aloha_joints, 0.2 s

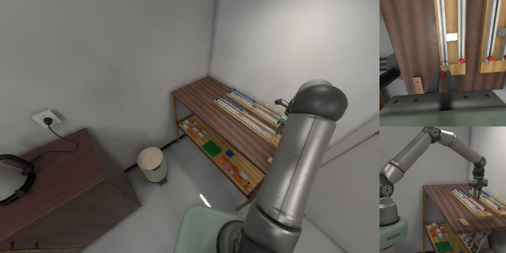R joints 8 44 -16 80 13 58 100, 619 -190 951, -1 0 -100, 80 -59 -1, 16. Torso joints 536. Base. Camera 8 171 1545, 63 18 -75, 27 -96 0
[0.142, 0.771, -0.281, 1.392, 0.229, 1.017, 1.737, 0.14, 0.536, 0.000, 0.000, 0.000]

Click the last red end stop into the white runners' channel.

[0.145, 0.815, -0.275, 1.356, 0.238, 1.005, 1.740, 0.00, 0.536, 0.000, 0.000, 0.000]
